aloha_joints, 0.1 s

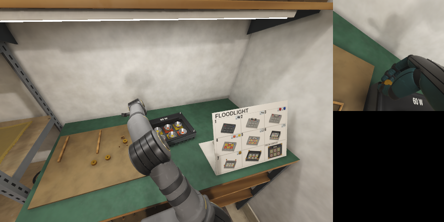R joints -41 42 -42 77 8 38 33, 629 87 75, 0 0 -100, 92 -39 0, 11, tips 16 29 104, 18 48 105, 4 56 106. Torso joints 494. Base. Camera 24 135 618, 75 -25 -62, -31 -95 0
[-0.722, 0.733, -0.740, 1.342, 0.148, 0.665, 0.569, 0.13, 0.016, 0.029, 0.104, 0.018, 0.048, 0.105, 0.004, 0.056, 0.106, 0.494, 0.000, 0.000, 0.000]

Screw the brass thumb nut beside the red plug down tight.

[-0.721, 0.727, -0.746, 1.354, 0.143, 0.667, 0.567, 0.00, 0.015, 0.030, 0.103, 0.018, 0.046, 0.104, 0.004, 0.053, 0.105, 0.494, 0.000, 0.000, 0.000]
